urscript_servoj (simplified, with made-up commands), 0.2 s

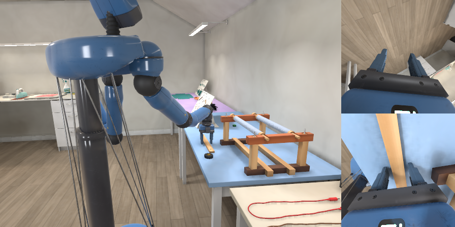R joints -24 46 48 0 -95 144, 632 30 832, -1 0 -100, 87 -50 -1, 54. L joints 104 0 142 0 -110 -69, -8 583 969, -12 51 -85, -54 69 49, 60. Torso joints 630. Base. Camera -333 -1016 1371, 53 82 -23, 83 -55 -3
right: servoj([-0.4180, 0.8054, 0.8389, 0.0027, -1.6542, 2.5097])
right: rq_move(109)
left: servoj([1.8104, -0.0016, 2.4822, 0.0052, -1.9276, -1.2036])
left: rq_move(93)
set_torso([0.630])
set_base([0.000, 0.000, 0.0000])

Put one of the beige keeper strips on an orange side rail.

right: servoj([-0.4179, 0.8056, 0.8381, 0.0028, -1.6512, 2.5097])
set_base([0.000, 0.000, -0.0001])
